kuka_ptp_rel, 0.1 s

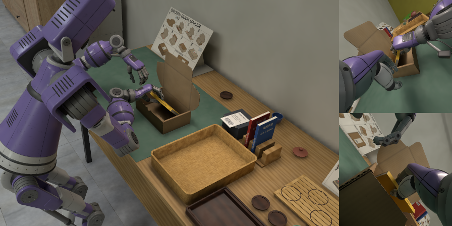R joints 57 4 -69 94 -53 -86 56, 542 36 885, 66 -39 -64, 73 15 67, 6, tips 16 36 124, 21 58 126, 5 57 125, -12 55 121. L joints 55 35 -9 98 77 -87 -45, 512 191 915, 7 -16 -98, -37 91 -17, 33, tips 16 -23 124, 21 -71 125, 4 -71 125, -13 -72 121. Torso joints 421. Base. Camera -261 -1156 1894, 47 64 -60, 82 -57 4

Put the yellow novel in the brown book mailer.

R: PTP_REL {A1 -0.16, A2 0.08, A3 0.36, A4 0.45, A5 0.58, A6 0.01, A7 -0.11}
R: GRIP(0.0)
R: SET_thumb({thumb_x -0.6, thumb_y -9.0, thumb_z 6.0})
R: SET_index({index_x 0.3, index_y 6.8, index_z 4.4})
R: SET_middle({middle_x -0.4, middle_y 2.6, middle_z 1.3})
R: SET_ring({ring_x -0.4, ring_y 1.5, ring_z 0.9})
